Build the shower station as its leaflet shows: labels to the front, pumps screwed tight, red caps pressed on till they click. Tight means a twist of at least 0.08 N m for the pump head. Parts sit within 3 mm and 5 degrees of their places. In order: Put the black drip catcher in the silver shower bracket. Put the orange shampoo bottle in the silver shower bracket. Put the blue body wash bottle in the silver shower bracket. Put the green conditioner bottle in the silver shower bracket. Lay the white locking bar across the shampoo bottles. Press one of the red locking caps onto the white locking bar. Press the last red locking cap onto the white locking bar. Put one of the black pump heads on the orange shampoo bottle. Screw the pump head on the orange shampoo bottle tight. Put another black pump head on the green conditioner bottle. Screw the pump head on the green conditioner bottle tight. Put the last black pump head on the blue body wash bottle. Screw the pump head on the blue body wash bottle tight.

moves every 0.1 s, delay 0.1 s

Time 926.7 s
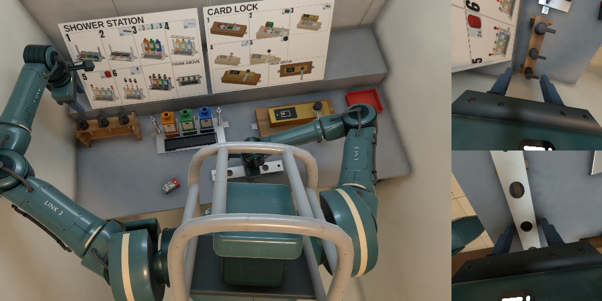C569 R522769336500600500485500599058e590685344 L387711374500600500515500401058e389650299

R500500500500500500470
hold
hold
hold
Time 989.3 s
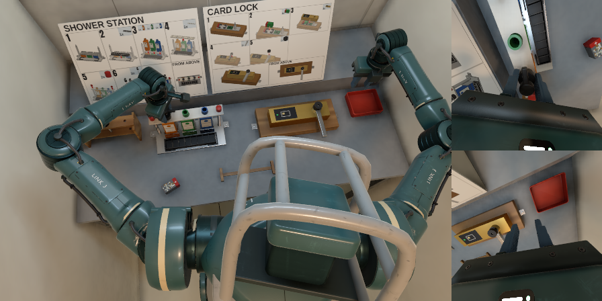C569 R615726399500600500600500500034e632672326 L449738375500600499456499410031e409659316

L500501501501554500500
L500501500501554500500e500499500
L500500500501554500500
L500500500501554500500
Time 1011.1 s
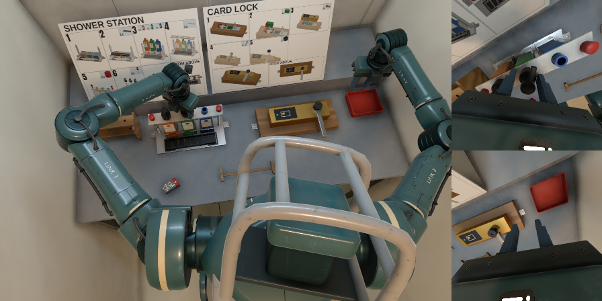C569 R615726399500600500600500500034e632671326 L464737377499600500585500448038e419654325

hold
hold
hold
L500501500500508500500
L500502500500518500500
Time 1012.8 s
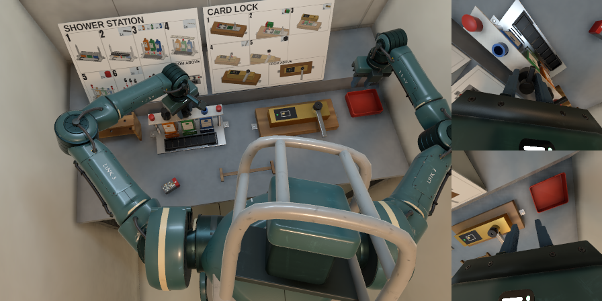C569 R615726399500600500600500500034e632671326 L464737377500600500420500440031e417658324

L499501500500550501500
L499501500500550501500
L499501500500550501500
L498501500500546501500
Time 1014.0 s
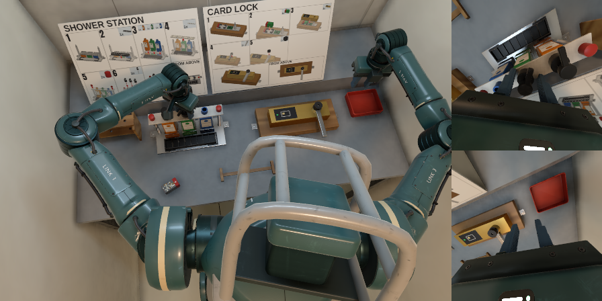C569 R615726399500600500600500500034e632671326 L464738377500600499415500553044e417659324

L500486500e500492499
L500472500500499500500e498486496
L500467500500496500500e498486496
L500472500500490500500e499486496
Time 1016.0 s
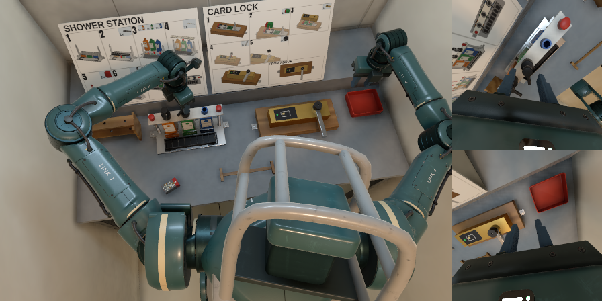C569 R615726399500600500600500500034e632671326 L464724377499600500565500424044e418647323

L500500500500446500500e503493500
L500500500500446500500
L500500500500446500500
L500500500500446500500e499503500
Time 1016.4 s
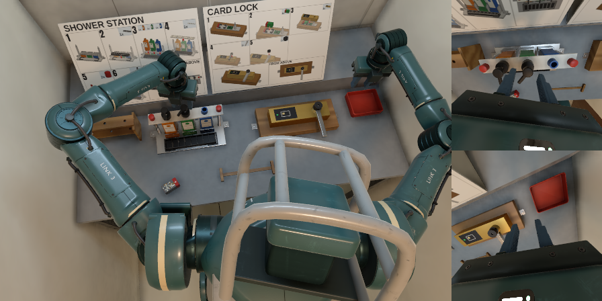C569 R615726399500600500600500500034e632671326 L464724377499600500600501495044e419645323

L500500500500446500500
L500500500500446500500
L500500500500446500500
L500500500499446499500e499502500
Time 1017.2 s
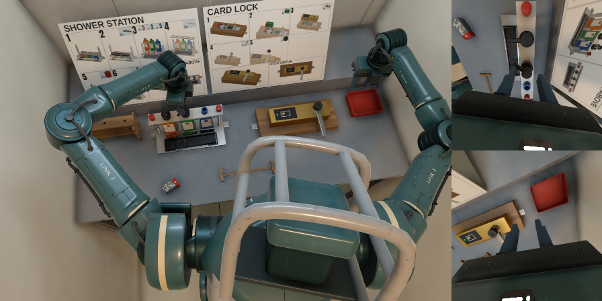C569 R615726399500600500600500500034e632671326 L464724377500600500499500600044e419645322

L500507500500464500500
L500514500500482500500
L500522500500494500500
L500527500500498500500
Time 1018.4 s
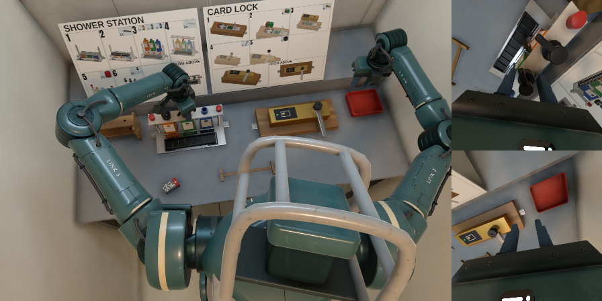C569 R615726399500600500600500500034e632671326 L464738377500600500446500584040e421649326

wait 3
L500500500500500500495
hold
hold
L500501500500508500500
L500503500500518500500
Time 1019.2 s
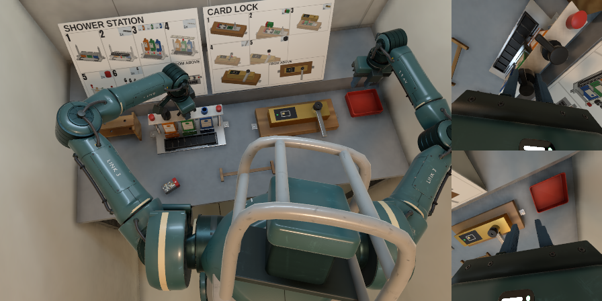C569 R615726399500600500600500500034e632671326 L464738377500600500447500585031e421649326

L500503500500533500500
L500503500500546500500e495511499
L500503500500553500500
L499503500500554500500
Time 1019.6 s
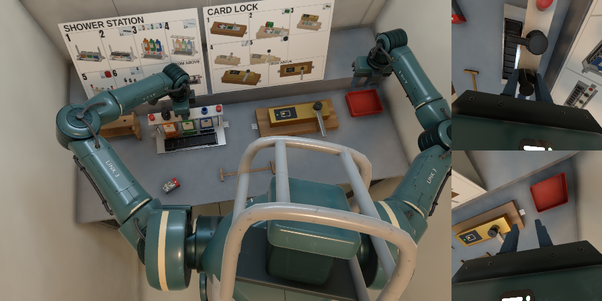C569 R615726399500600500600500500034e632671326 L464738377499600500499500600031e420652326

L500502499500554500500
L500502499500554500500
L500502499500555500500
L499502499500555500500
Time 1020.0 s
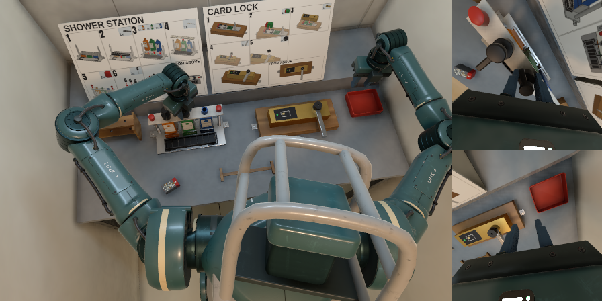C569 R615726399500600500600500500034e632671326 L464738378500600500571500570031e419655325

L499502499500554500500e500501500
L499502499500554501500
L499502499500554501500
L499502499500554501500
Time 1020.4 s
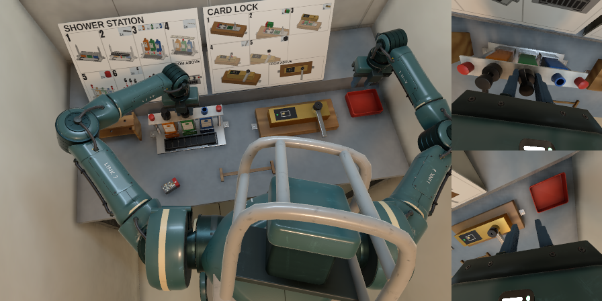C569 R615726399500600500600500500034e632672326 L464738378500600500600500497031e418656325

L498502499500554501500
L498502499500554501500
L498502500500554501500e500500500
L498502500500554501500
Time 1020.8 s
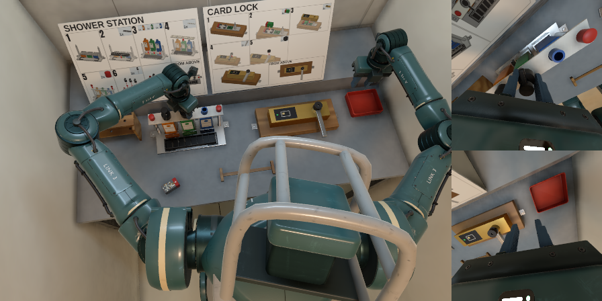C569 R615726399500600500600500500034e632671326 L465738377500600500567500426031e418658324

L498502500500554501500
L498501500500554501500
L498501500500554501500
L498501500501554500500e499499499
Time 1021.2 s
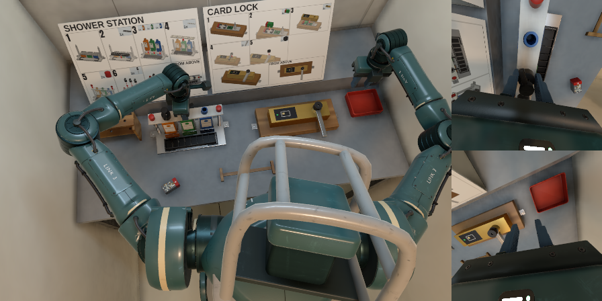C569 R615726399500600500600500500034e632671326 L465738377500600499493499400031e418659325

L498501500501554500500
L498501501501554501500
L498501501501554501500
L498501501500554500500
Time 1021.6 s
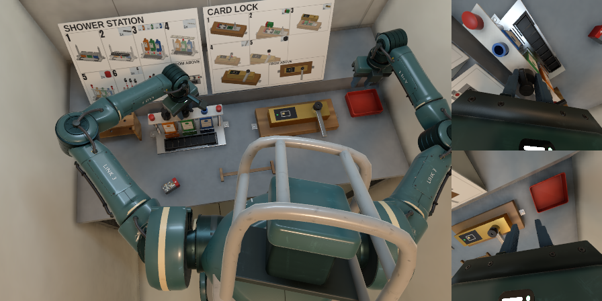C569 R615726399500600500600500500034e632671326 L464738377500600500423500436031e417659324

L499501501500554500500
L499501500501554501500e500500500
L499501500501554501500
L499500500500550500500
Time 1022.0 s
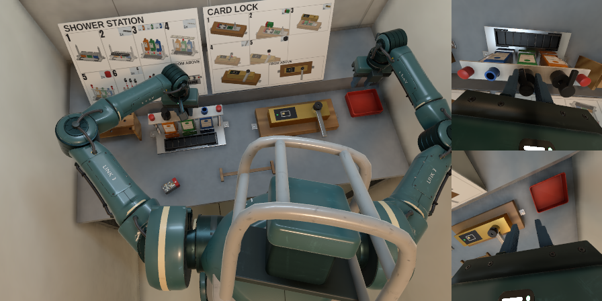C569 R615726399500600500600500500034e632671326 L464738377500600500401500512031e417660324

L499500501500531500500
L500500500500512501500
hold
hold
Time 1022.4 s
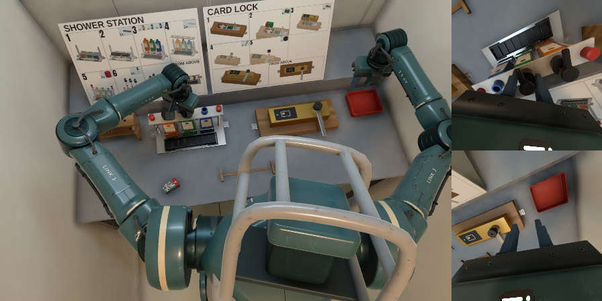C569 R615726399500600500600500500034e632671326 L464738377500600499412500548032e417661324

L499500500500500500507
hold
hold
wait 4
L499500500500502500500
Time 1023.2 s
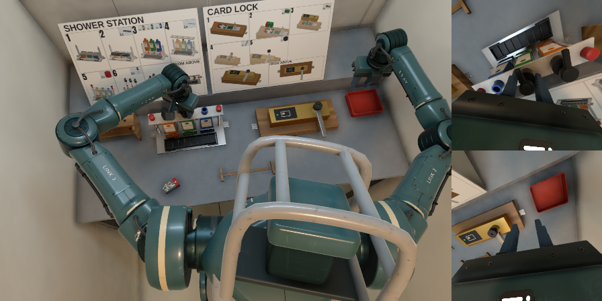C569 R615726399500600500600500500034e632671326 L464738377500600499412500547032e417661324

L499500500500503500500
L500500500500503501500
L500500500500503501500
hold
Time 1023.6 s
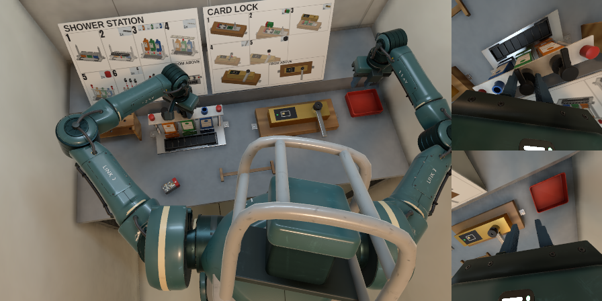C569 R615726399500600500600500500034e632671326 L464738377500600499413500550032e417661324

hold
L499500500500501500504
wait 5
L500500500500501500500
L500500500500502500500
L500500500500503500500
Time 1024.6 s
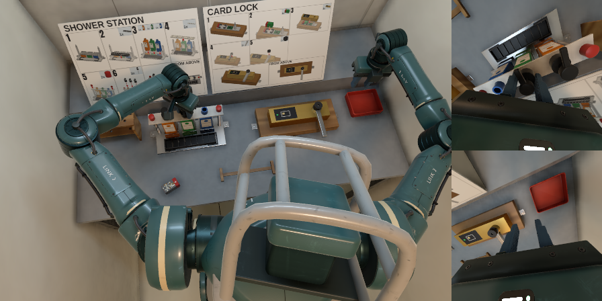C569 R615726399500600500600500500034e632671326 L464738377500600499414500551031e417661324

L500500500500504500500
hold
hold
L499500500500501500513
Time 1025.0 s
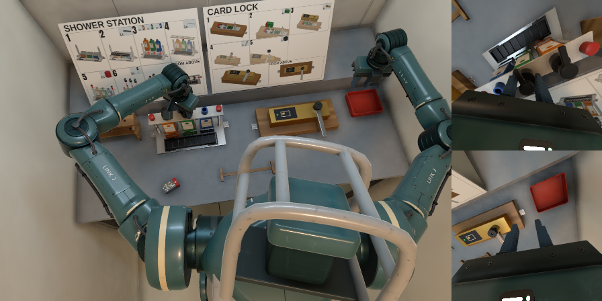C569 R615726399500600500600500500034e632671326 L464738377500600499416500555031e417661324

hold
L500500500
hold
hold
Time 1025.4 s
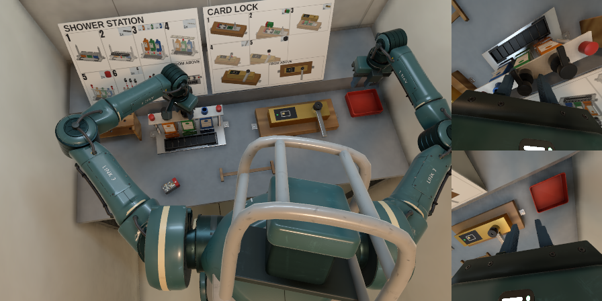C569 R615726399500600500600500500034e632671326 L464738377500600499417500555044e417661324

hold
L500484500
L500467500500499500506e498483496
L500453499500493500500
L500447499500486501500
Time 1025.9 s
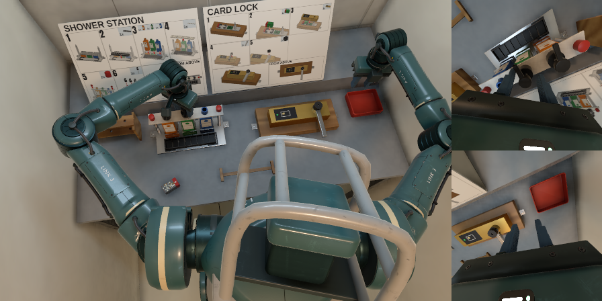C569 R615726399500600500600500500034e632671326 L464731377500600499416500555044e416658323

L500446500500473501500
L499448499500461500500
L493453498500456499500e499478492
L486461498500455500500e496481489
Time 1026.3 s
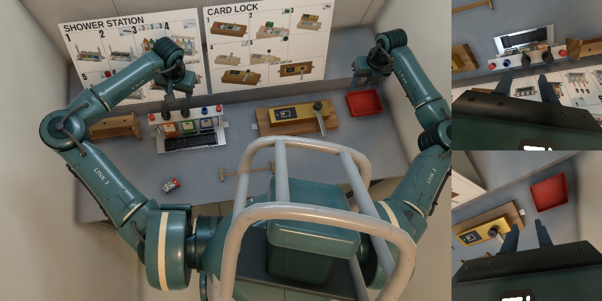C569 R615726399500600500600500500034e632671326 L464708377499600500402499519050e416648320

L475473497499455500500e491488485
L465483496499454500500
L456492495500454500500
L450497495500455500500
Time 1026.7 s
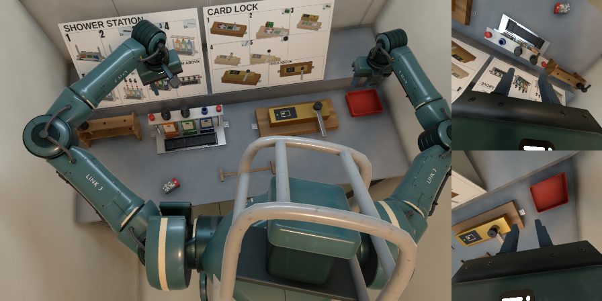C569 R615726399500600500600500500034e632672326 L454695376499600500412499453050e412643314

L448500494500455499500
L448500494500455500500e483506476
L447500494500455500500e486504478
L448500494500454500500
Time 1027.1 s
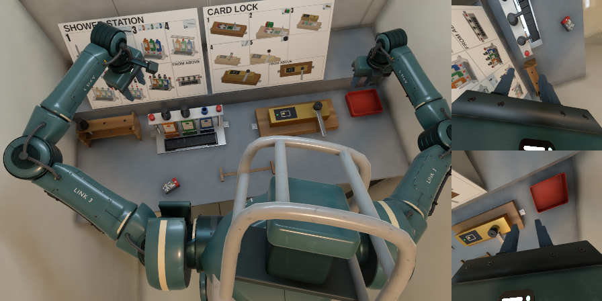C569 R615726399500600500600500500034e632671326 L432695373500600500461500408050e404646304

L450504494500454500500
L451508495500455500500
L454514495500455500500
L457521495500455500500
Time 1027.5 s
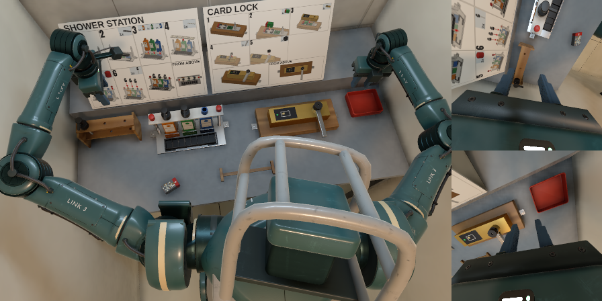C569 R615726399500600500600500500034e632671326 L410696371500600500529500404050e399649297

L461528496500455500500e495509492
L463533497500455500500e497507495
L465537497500455500500
L467539497500455500500
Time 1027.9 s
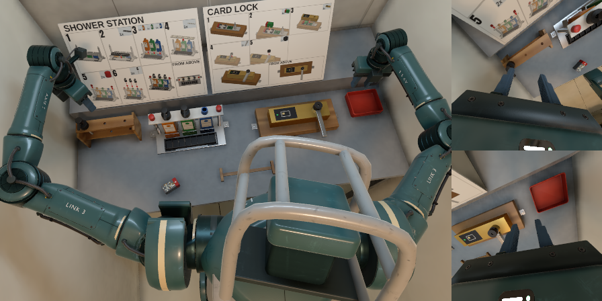C569 R615726399500600500600500500034e632671326 L392708369500600500583500444050e397653294

L471535497501460500500
L476530498501467500500
L483521499500476500500
L489513499500484500500
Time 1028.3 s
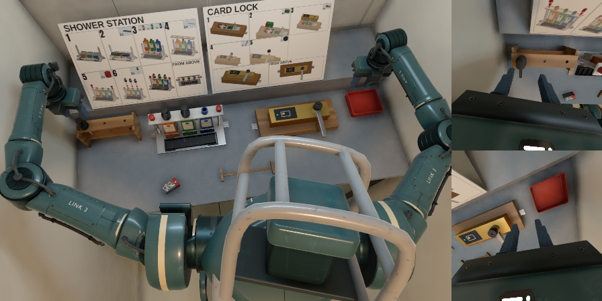C569 R615726399500600500600500500034e632671326 L379723367500600500600500501050e396658294

L495506500
hold
L500500500500500500500
hold
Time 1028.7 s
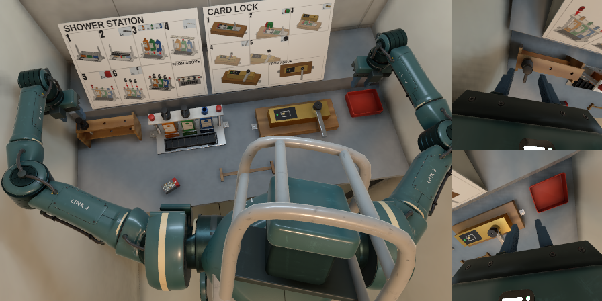C569 R615726399500600500600500500034e632671326 L376727367500600500599500515050e397659295

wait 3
L501509501
L501518501
L500523501
L500523501
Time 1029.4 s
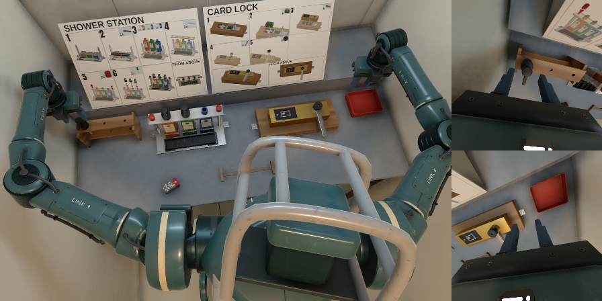C569 R615726399500600500600500500034e632671326 L377730367500600500599500515050e397660296

L500523500
L500522500
L500517500
L501512501
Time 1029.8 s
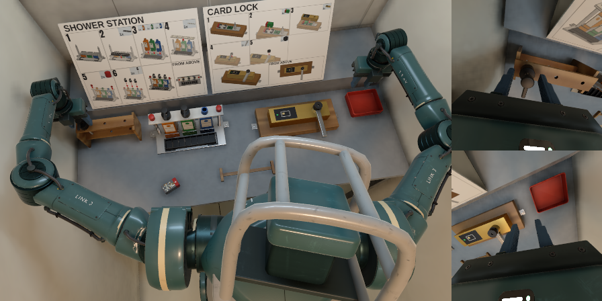C569 R615726399500600500600500500034e632671326 L376740367500600500599500515050e398663298

L500506500
hold
L499501500500500500465
hold
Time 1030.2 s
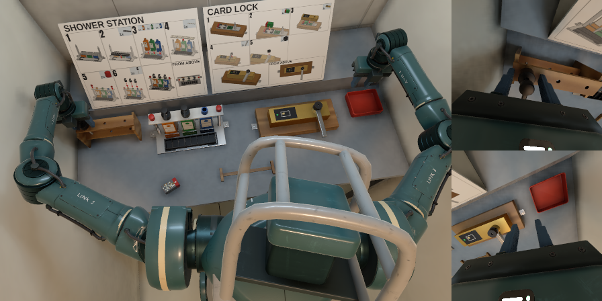C569 R615726399500600500600500500034e632671326 L377743367500600500599500515050e398664299

hold
hold
hold
hold
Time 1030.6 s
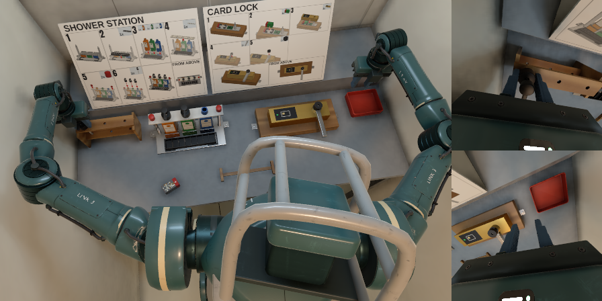C569 R615726399500600500600500500034e632671326 L376743367500600500599500515031e398664299

hold
hold
L501484500
L501467500
L500453499
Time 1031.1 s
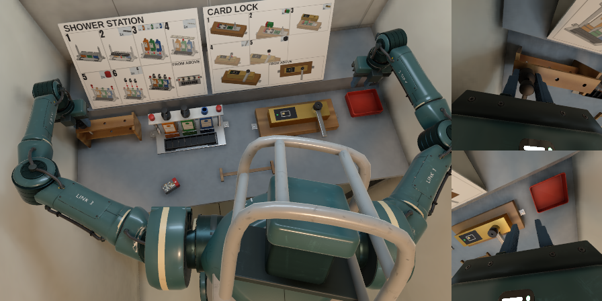C569 R615726399500600500600500500034e632672326 L376739367500600500599500515031e398663299

L500448499
L503447500
L509448501
L519451502
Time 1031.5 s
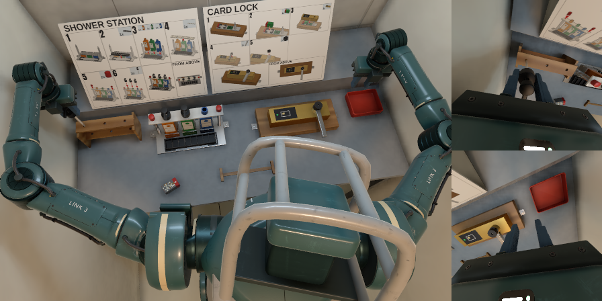C569 R615726399500600500600500500034e632671326 L378717367500600501599500515031e396658295

L528456503
L533459503
L535459504
L536460504e506483506
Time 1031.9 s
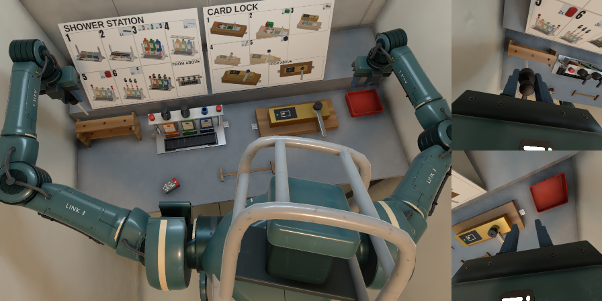C569 R615726399500600500600500500034e632671326 L390698368500600501599500515031e397653294

L537462504e508481508
L540466504499499500500e509483509
L544472505e511483512
L549479506
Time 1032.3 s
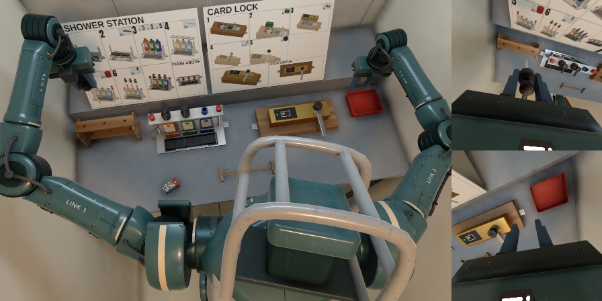C569 R615726399500600500600500500034e632671326 L407682371499600500599500516031e400645297

L551486506
L553493506
L553499506
L553504506
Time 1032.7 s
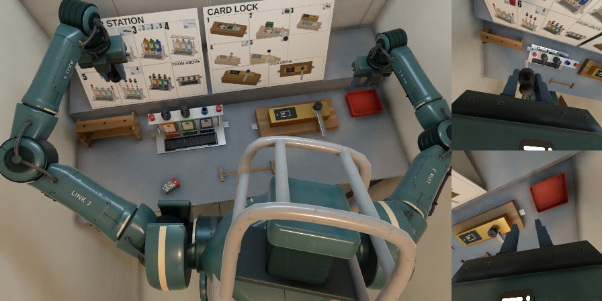C569 R615726399500600500600500500034e632671326 L429677373499600500599501516031e405640303

L553508506
L551515506500499499500e517494519
L548521506
L544528506
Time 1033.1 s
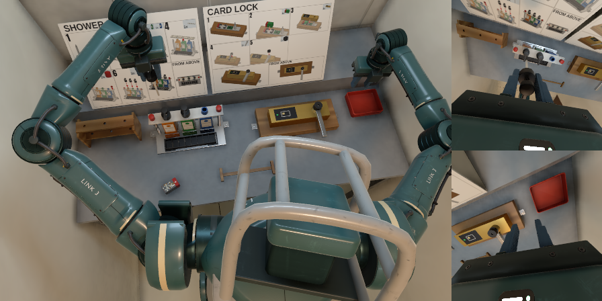C569 R615726399500600500600500500034e632671326 L451681376499600500598501517031e412637312

L542532505
L540535505
L538535505
L533532504
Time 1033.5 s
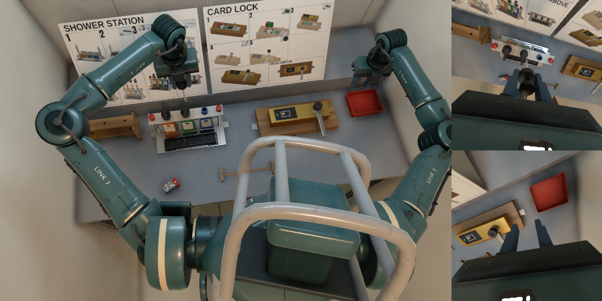C569 R615726399500600500600500500034e632671326 L469696378499600500598501517031e420639320

L527526503
L519518502
L512512501e508501506
L506506501
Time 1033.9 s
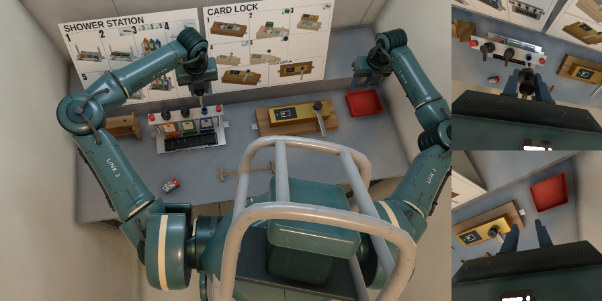C569 R615726399500600500600500500034e632671326 L480706380500600500598500517031e426642327

hold
hold
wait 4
L500503501500499500500
L500507501
